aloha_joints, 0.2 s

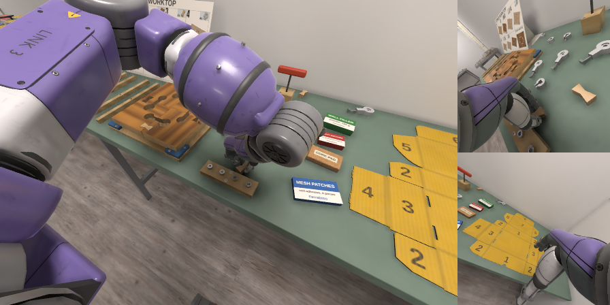R joints 118 117 -38 127 107 -93 26, 277 -417 284, 0 0 -100, 99 -17 0, 96, tips 15 -12 123, 21 106 124, 4 106 125, -13 107 122. L joints 134 29 -113 125 74 -104 157, 432 131 21, 0 0 -100, -48 -88 0, 11, tips 15 -33 125, 23 -60 125, 7 -58 126, -10 -40 66. Torso joints 354. Base. Head 28 49. Camera 176 37 380, 58 31 -76, 47 -88 0
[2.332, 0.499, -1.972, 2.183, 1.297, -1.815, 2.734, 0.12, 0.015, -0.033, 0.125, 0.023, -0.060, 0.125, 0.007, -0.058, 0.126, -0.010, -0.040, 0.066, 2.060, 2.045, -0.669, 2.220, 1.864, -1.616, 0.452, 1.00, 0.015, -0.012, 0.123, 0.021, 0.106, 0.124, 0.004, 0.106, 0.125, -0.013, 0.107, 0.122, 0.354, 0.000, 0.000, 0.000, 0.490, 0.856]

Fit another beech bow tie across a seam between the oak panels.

[2.331, 0.498, -1.972, 2.183, 1.296, -1.814, 2.735, 0.00, 0.016, -0.044, 0.121, 0.023, -0.056, 0.124, 0.006, -0.054, 0.123, -0.010, -0.040, 0.064, 2.060, 2.045, -0.669, 2.220, 1.864, -1.616, 0.452, 1.00, 0.015, -0.012, 0.123, 0.021, 0.106, 0.124, 0.004, 0.106, 0.125, -0.013, 0.107, 0.122, 0.354, 0.000, 0.000, 0.000, 0.489, 0.856]
